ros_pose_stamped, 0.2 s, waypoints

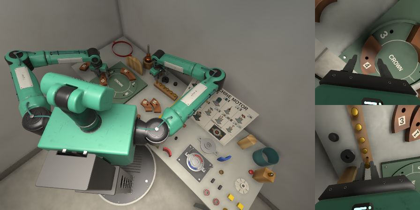R 576 -224 89, 0 0 -100, -77 64 0, 16. L 568 185 64, 1 0 -100, -1 -100 0, 64. Base. Camera -146 -245 1015, 47 0 -88, 8 -100 4
right_pose: {position: {x: 0.5761, y: -0.2241, z: 0.0888}, orientation: {x: -0.422, y: 0.906, z: 0.001, w: 0.000}}
right_gripper: {position: 0.0162}
left_pose: {position: {x: 0.5683, y: 0.1849, z: 0.0637}, orientation: {x: 1.000, y: -0.003, z: 0.003, w: 0.001}}
left_gripper: {position: 0.0636}
base: {forward: 0.0000, left: 0.0000, turn_left: 0.000}

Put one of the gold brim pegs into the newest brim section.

right_pose: {position: {x: 0.5749, y: -0.1979, z: 0.1094}, orientation: {x: -0.422, y: 0.906, z: 0.001, w: -0.001}}
right_gripper: {position: 0.0000}
left_pose: {position: {x: 0.5826, y: 0.2032, z: 0.0715}, orientation: {x: 0.999, y: -0.040, z: 0.003, w: 0.001}}
base: {forward: -0.0001, left: 0.0001, turn_left: 0.000}
